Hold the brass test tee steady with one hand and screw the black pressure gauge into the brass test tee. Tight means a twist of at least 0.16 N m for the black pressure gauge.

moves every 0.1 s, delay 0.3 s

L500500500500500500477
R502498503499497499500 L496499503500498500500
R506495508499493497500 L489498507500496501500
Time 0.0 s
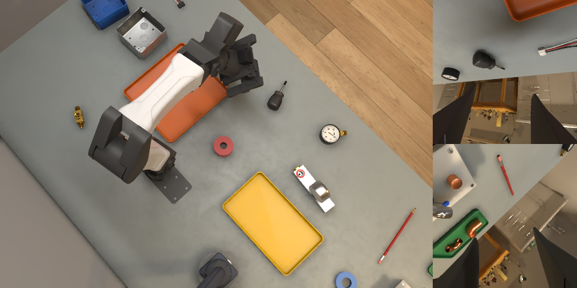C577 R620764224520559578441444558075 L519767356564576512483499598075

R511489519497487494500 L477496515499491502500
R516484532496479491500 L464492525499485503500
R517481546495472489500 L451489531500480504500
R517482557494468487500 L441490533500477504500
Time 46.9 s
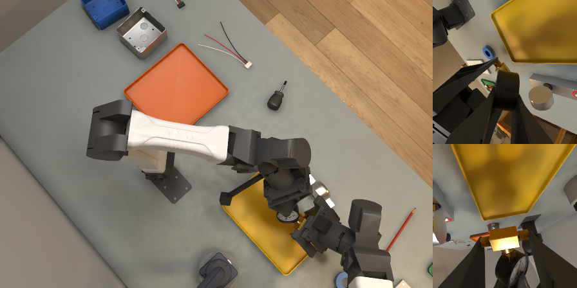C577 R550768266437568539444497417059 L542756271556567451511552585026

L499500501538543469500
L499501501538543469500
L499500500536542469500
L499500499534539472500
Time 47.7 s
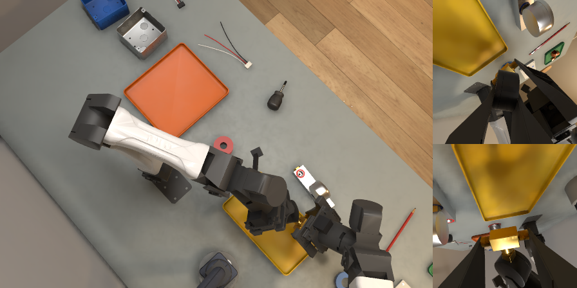C577 R551769266438568539444496417059 L542757271558567454579439511026

L499500499
L500500500500500500500
hold
hold
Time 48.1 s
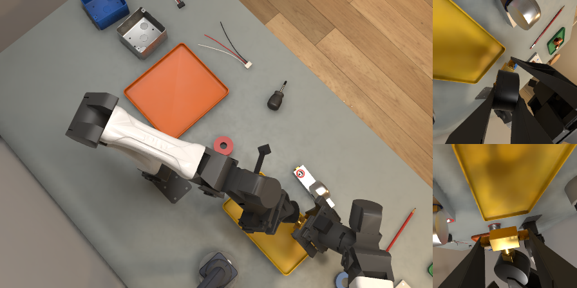C577 R551769266438568539444496417059 L542757272558567455575434498026

hold
L499500499497497502540
L499500499492492506540
L499499499481480515534
L501498499471468523500
L502497500465460529500
L502497500464459530500
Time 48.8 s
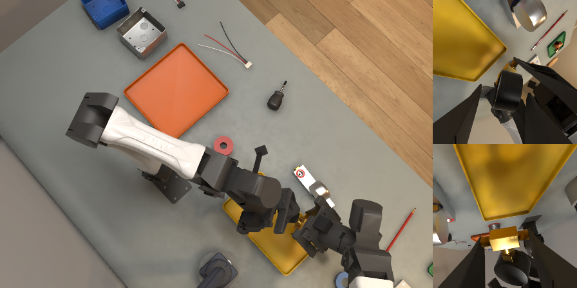C577 R551769266438568539444497417059 L542758271558567454578438508066

L501498500463458531500
L501499500463458531500
L501499500463458531500
L501498500463458531500
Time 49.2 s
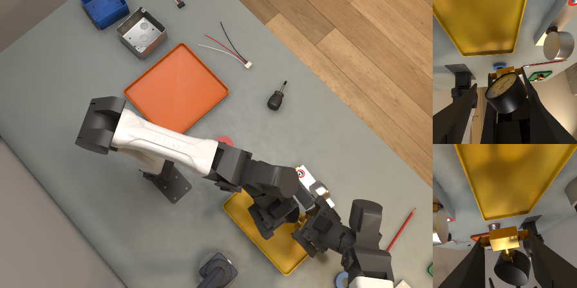C577 R551769266438568539445497417059 L542757271557567453572487568073

L502497500463459531500
L502498500463458531500
L501500500463459531500
L500502500463458531500
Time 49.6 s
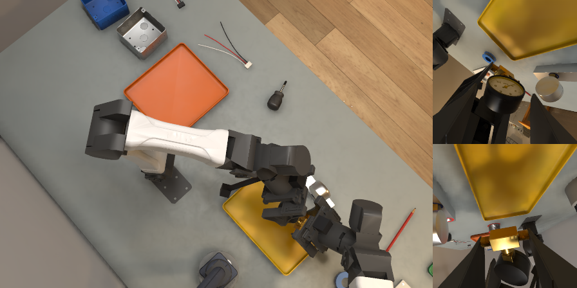C577 R551769266438568539445497417059 L542757272556567452516548586073

L500501501463458531500
L500499501465460528500
L500498501477474518500
L500498500
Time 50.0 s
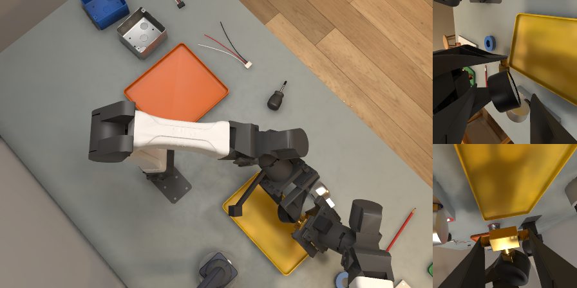C577 R551769266438568539445497417059 L543757272556567451449575543073

L500498500497498500500
hold
hold
L499499500500500499460
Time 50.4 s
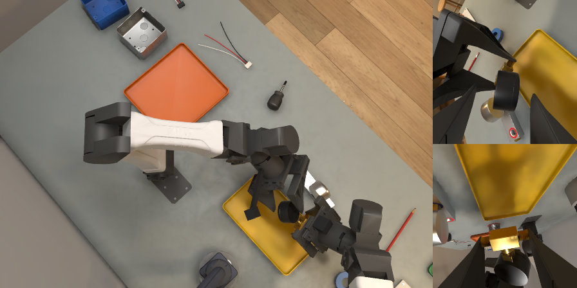C577 R551769266438568539445497417059 L543757272557566451426567505073

L500499500501502498460
L500500500505506495460
L500500499510512491474
L501499500519522484500
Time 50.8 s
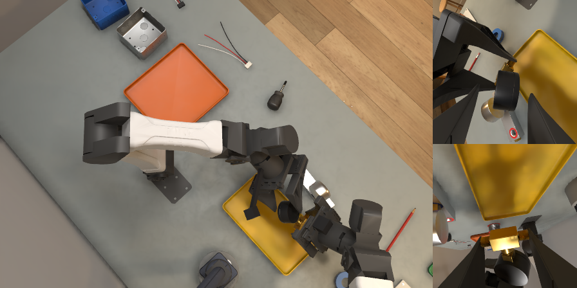C577 R551769266438568539445497417059 L543757272557566451426567505056

L501499500527531477500
L501499500533537472500
L501499500536541470500
L501500500538542469490
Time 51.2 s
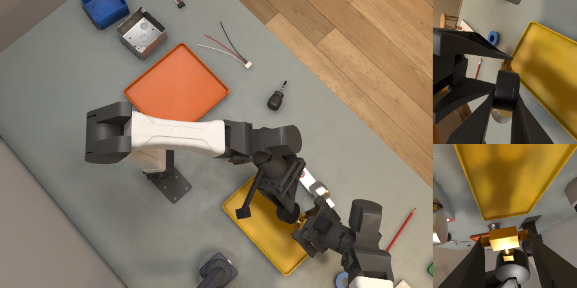C577 R551769266438568539445497417059 L543757271557566450441574532026

L501500500538543469500
L501501501537542469500
L501500501538542469500
L500500501538542468500
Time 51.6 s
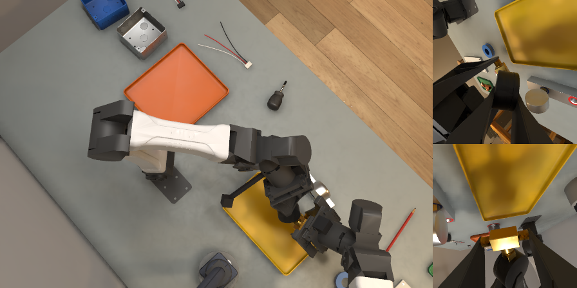C577 R551769266438568539445497417059 L542757271556566451503558582026

L500500501538542469500
L500500501538542468500
L500501501537542468500
L500501500537542468500
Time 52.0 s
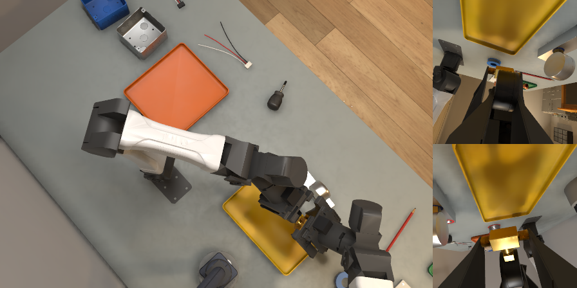C577 R551769265438569539444496417059 L543757271557567452558508581026

L499501499535539471500
L500500500523526481500
L500501500511512491500
L499501499
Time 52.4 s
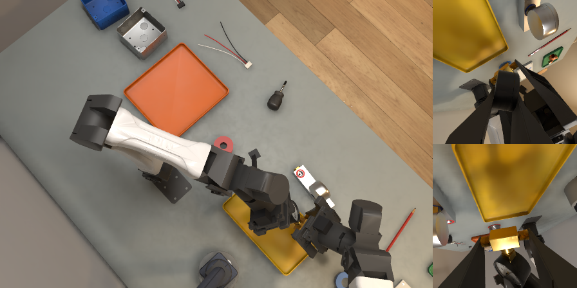C577 R551769265438569539444496417059 L543757271558566453580443519026

hold
L500500500500500500500
hold
hold
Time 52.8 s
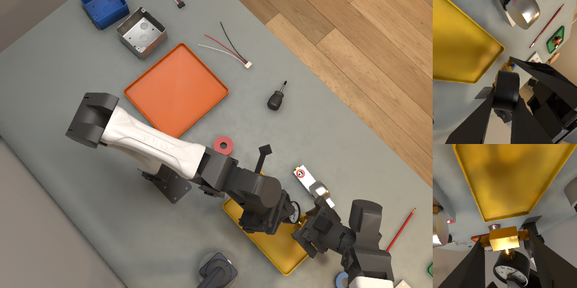C577 R551769265438568539444496417059 L543757271559566454574433498026

hold
L499500500497497502540
L499500500492492506540
L499500499481480515534
L500499500471468524500
L502498500465460529500
L501498499464459530500
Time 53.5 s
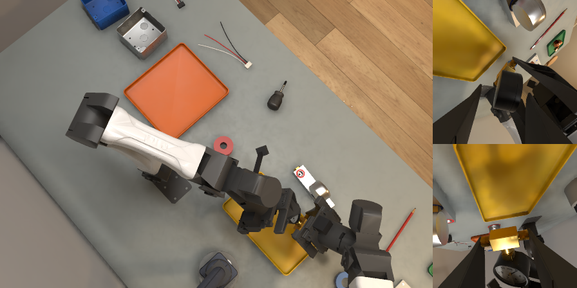C577 R551769265438568539444497417059 L542758271558566453578437508070

L501498499462458531500
L501499500462459531500
L501499500463459531500
L501498499463459532500
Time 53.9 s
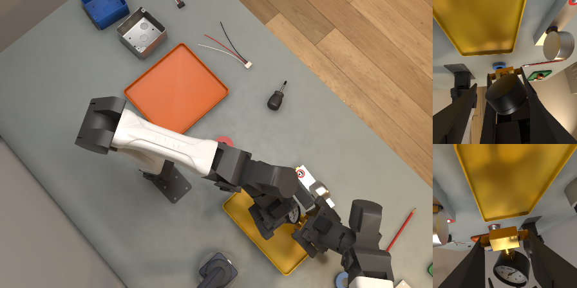C577 R551769265438568539444497417059 L542758271558567453575478562073

L502497499462458531500
L502497500462458531500
L501499500462458531500
L500502500462459532500
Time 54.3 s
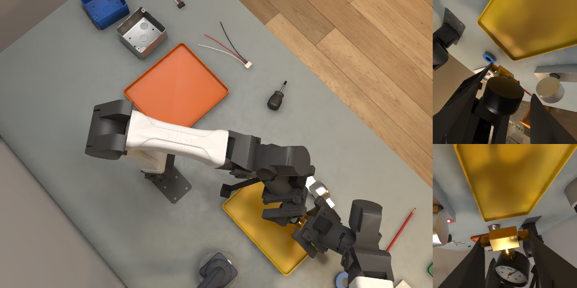C577 R551769265438568539445497417059 L542758271557567452517548586073

L500503500462459532500
L500500500465461528500
L500498500477474518500
hold
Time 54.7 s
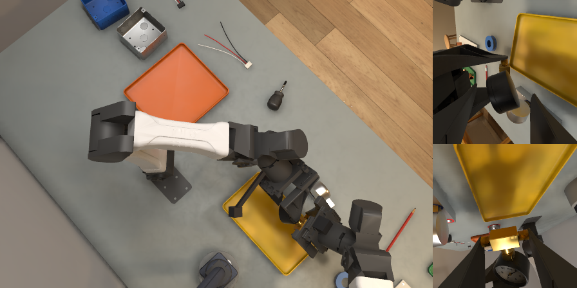C577 R551769265438568539445497417059 L543758271557566450449575542073

hold
hold
L500498501500500498460
L500498500501501497460
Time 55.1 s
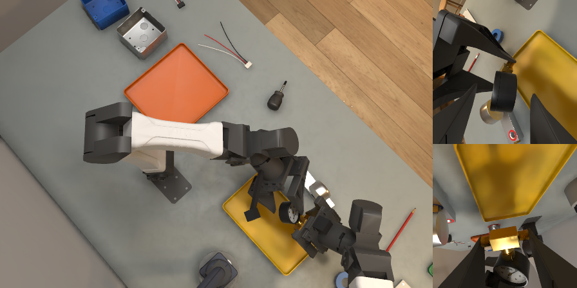C577 R551769265438568539445497417059 L543758271557566451426567504073

L500499500505506495460
L499500501510512491478
L500500501519522484500
L500500500527531477500
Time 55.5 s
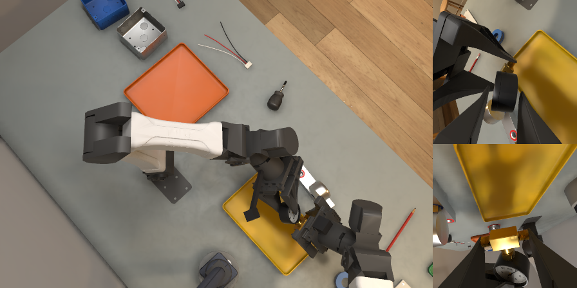C577 R551769265438569539445497417059 L543757271557565450427568506030

L500501501533537472500
L500501501537540470490
L501501502538541469500
L501501502538541469500
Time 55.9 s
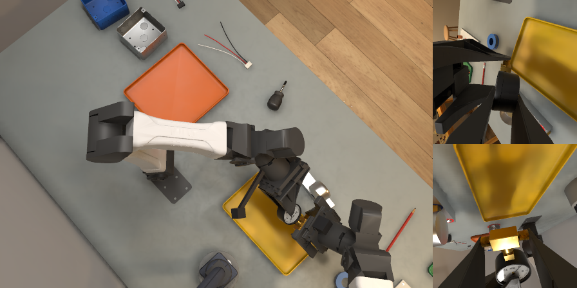C577 R551769266438568539445497417059 L543757271557565450454576546026

L501501502538542469500
L501501502539542469500
L500501502539541468500
L500500501539542468500
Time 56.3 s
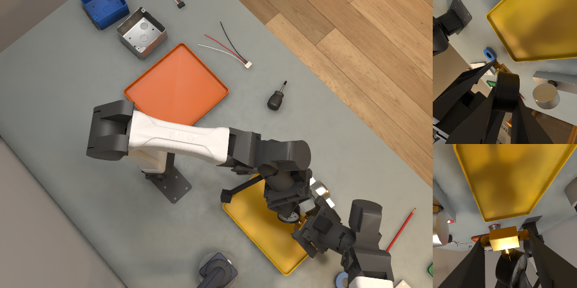C577 R551769265439569539444497417059 L543758271557565450521547586026

L500500501538541468500
L500500501538542468500
L500500500537542468500
L500500499534539471500
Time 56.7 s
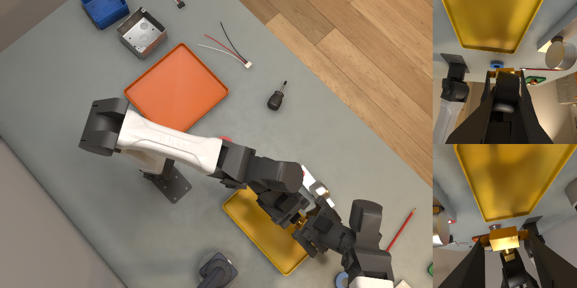C577 R551769265439569539444496417059 L543758271557566452569493572026

L500499499523526480500
L499499499510512491500
hold
hold
